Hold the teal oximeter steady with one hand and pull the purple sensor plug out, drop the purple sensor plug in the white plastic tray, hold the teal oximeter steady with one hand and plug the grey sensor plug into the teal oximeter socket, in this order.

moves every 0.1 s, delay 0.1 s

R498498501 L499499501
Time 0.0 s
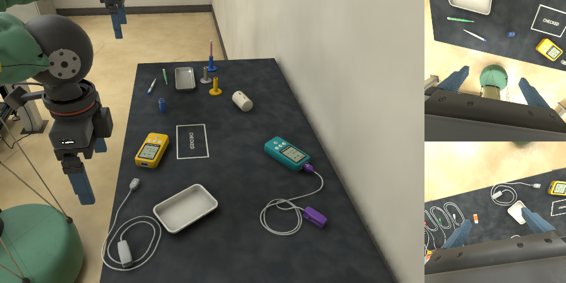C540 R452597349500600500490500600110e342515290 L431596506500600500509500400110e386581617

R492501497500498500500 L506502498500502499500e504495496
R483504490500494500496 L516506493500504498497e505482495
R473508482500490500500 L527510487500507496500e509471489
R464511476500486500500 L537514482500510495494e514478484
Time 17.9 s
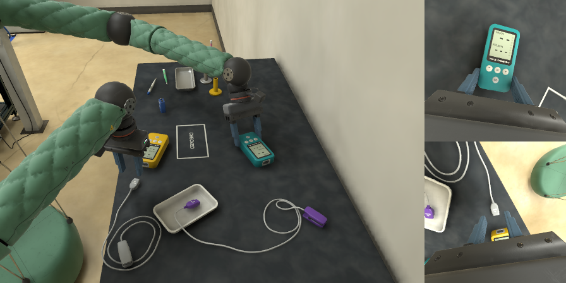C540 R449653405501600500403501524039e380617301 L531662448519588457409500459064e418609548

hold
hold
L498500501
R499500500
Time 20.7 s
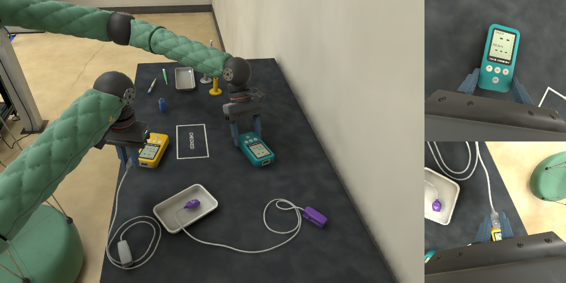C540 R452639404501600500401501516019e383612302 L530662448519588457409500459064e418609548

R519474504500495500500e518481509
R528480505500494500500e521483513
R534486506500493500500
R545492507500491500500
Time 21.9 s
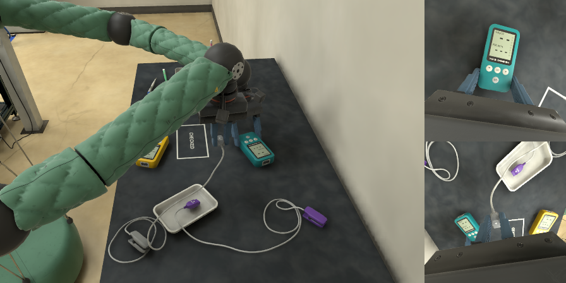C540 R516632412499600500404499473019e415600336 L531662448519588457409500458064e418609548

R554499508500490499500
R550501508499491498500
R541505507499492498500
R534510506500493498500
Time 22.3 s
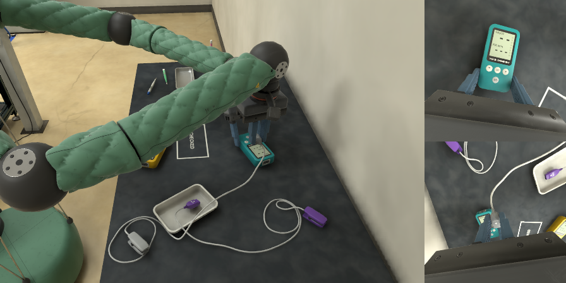C540 R537634415499600500408499461019e425596354 L531662448519588457409500459064e418609548

R525516506500495499500
R517522505499497499500
R511528505499498499500
R504534505500498499500
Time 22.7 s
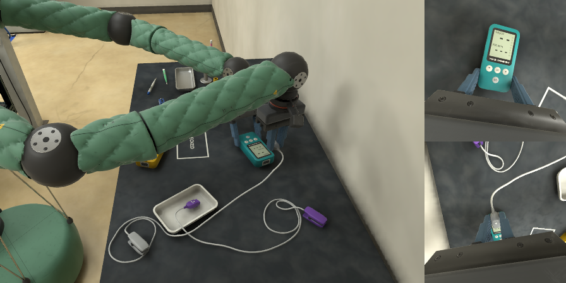C540 R544643416499600500410499457019e428597364 L531662448519588457409500458064e418609548

R499538506e503516520
R497534505
R497527504
R497520503
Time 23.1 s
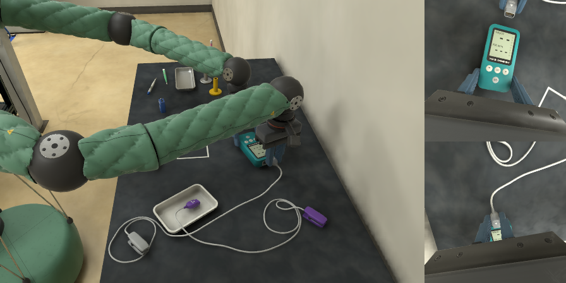C540 R544658418500600500410500456019e427604366 L531662448519588457409500459064e418609549

R498514502
R498506502
R498501501
hold
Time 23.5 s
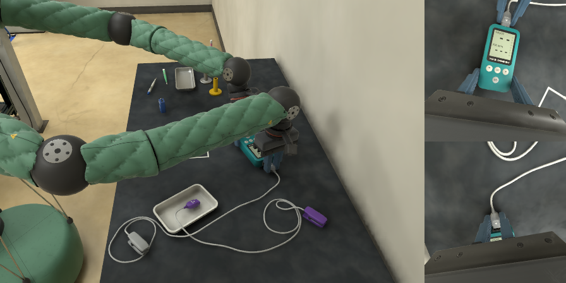C540 R544662419500600500410500456019e427606366 L531662448519588457409500459064e418609549

hold
R498498502
R497498503
R496498504
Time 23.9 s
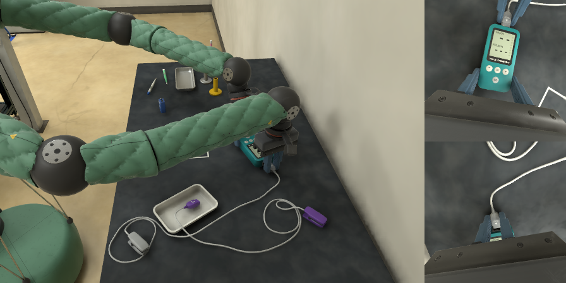C540 R544663419500600500410500456019e427606366 L530662448519588457409500459064e418609549

R497498504
R497498504
R497498504
R497498504
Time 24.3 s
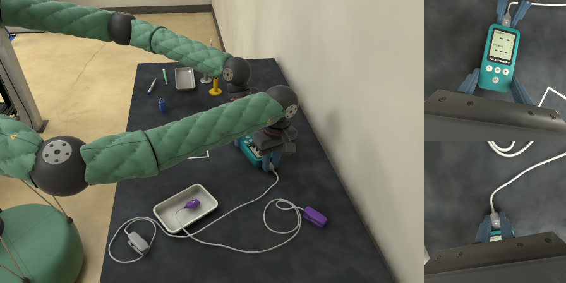C540 R543663420500600500410500456019e427607366 L530662448519588457409500459064e418609549

R497498505 L499500500
R497498505
R497498504
hold
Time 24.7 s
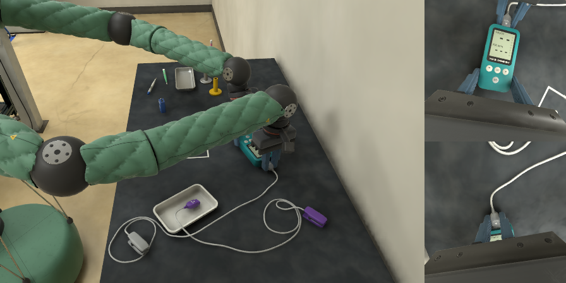C540 R543662421500600500410500456019e427607366 L530662448519588457409500459064e418609549

hold
R496498505
R495498508
R495498509
R495498510
R495498510
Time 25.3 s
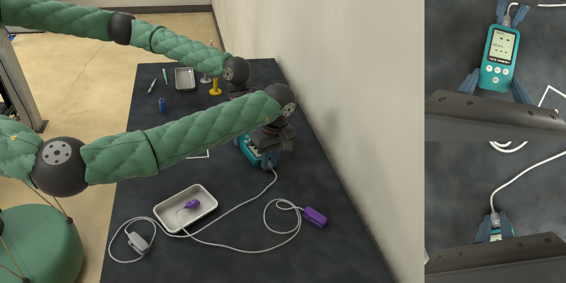C540 R542662422501600499410500456019e427607366 L530662449519588457409500459064e418609549

R495498510
hold
hold
hold
R498498503
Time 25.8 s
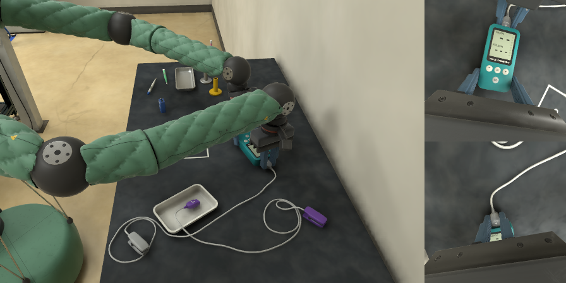C540 R542662422501600499410500457019e427607366 L530662449519588457409500459064e418609549

R500498498
R501498496
R500498497
R499498498
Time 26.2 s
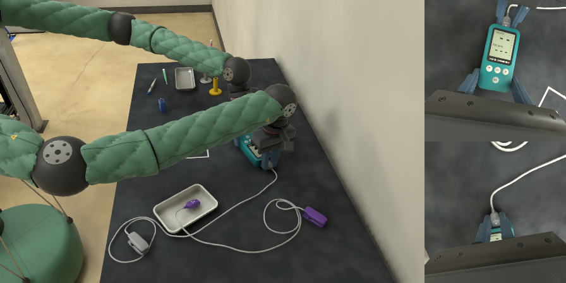C540 R543663421500600500410500456019e427607367 L531662448519588457409500459064e418609548

R499498499
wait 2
R499498500
R498498501499500500521 L499501501500500500521
R498498502
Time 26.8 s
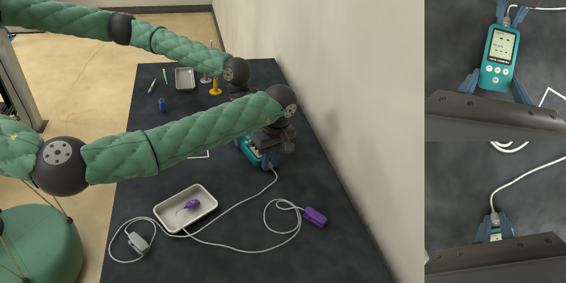C540 R543663421500600500410500456019e427607367 L531662448519588457409500459065e418609548

hold
hold
L498497501
R498497500
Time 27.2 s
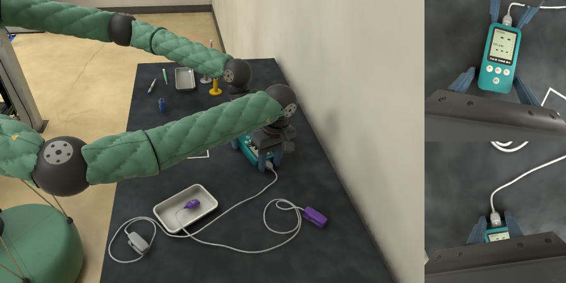C540 R543663422500600500410500456040e427607367 L531663448519588457409500459085e418610548

R498495500 L498495501
R499487500 L499487501
R499476499500500500504 L499478501e503490491
R498466499 L497472504
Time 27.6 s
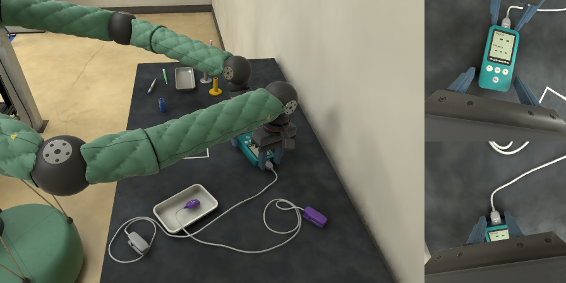C540 R543658421500600500410500456040e427605366 L531659448519588457409500459085e418607549

R495462500500500500514e505482508 L494470509
R493462501e504484507 L491468517
R491466502500500500506e504488507 L488468523
R491473503 L488470524500499500500
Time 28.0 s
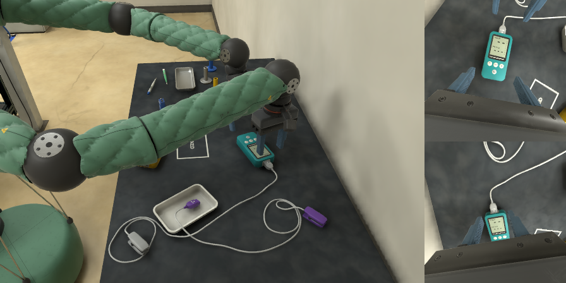C540 R540641421500600500410500456060e427598362 L527644456520588457409500458085e417601558

R492479502 L488474522
R495488501 L490480518
L492485514
L495490508
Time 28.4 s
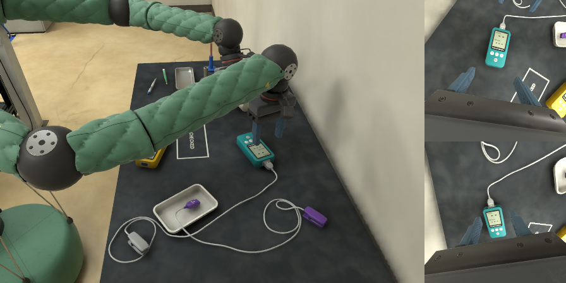C540 R539637421500600500410500456060e427596360 L523637462520588458409500458085e415598567

hold
hold
R498498500
hold
L498497502
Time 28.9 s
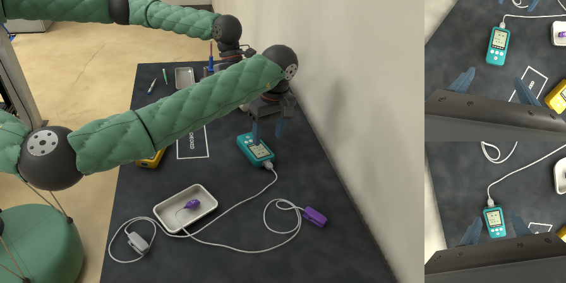C540 R539638421500600500410500456060e427596360 L523637463520588458409500458085e415598568

R498498500 L497496502
hold
hold
hold
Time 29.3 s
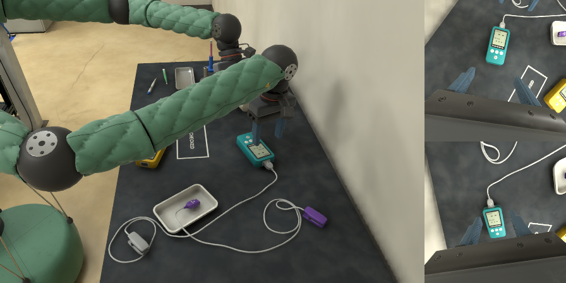C540 R539637421500600500410500456060e427596360 L523636463520588458409500458085e415598568

hold
hold
hold
hold
